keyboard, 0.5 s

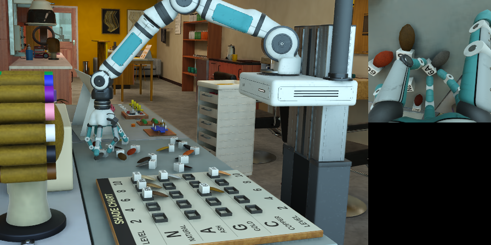R -288 403 1620, 0 100 0, -95 0 32, 35, tips 0 -24 147, 110 -36 131, 16 21 147, -15 21 147, -112 -36 129. Base. Camera 433, 0 18 98, 100 -2 0

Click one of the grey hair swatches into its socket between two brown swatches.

> f2 x21 thumb 0 22 -13 index -7 2 6 middle -11 -15 -10 ring 12 -16 -12 little 6 2 5
